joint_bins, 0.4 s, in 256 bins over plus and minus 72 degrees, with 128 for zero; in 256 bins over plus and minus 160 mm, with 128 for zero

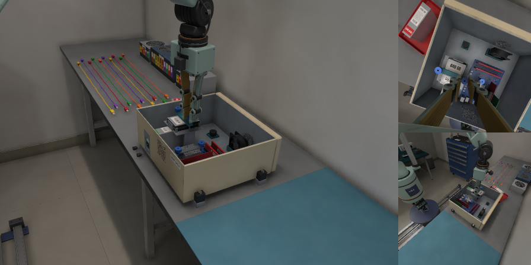R joints -24 42 97 0 42 -170, 773 326 972, 0 0 -100, 24 -97 0, 21. Torso joints 149. Base. Camera 282 -554 1512, 44 73 -52, 87 -49 5

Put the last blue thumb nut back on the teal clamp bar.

128 129 128 127 127 130 20 128 128 128 128
